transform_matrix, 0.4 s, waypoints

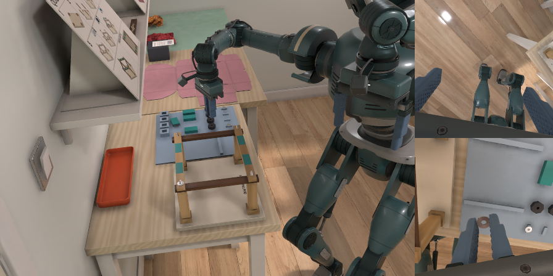R 332 -400 153, 0 0 -100, -22 -98 0, 16. L 450 214 398, 0 0 -100, 0 -100 0, 110. Base. Camera 1086 547 840, -51 -66 -55, -76 65 -8
right matrix: 0.976 -0.218 0.000 0.332 -0.218 -0.976 -0.002 -0.400 0.000 0.002 -1.000 0.153; gripper: 0.016
left matrix: 1.000 0.000 0.001 0.450 0.000 -1.000 0.000 0.214 0.001 0.000 -1.000 0.398; gripper: 0.110
base: 0.000 0.000 0.000

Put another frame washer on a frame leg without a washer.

right matrix: 0.976 -0.216 -0.003 0.369 -0.216 -0.976 0.002 -0.316 -0.004 -0.002 -1.000 0.191; gripper: 0.014
left matrix: 1.000 0.000 0.001 0.449 0.000 -1.000 -0.001 0.214 0.001 0.001 -1.000 0.398
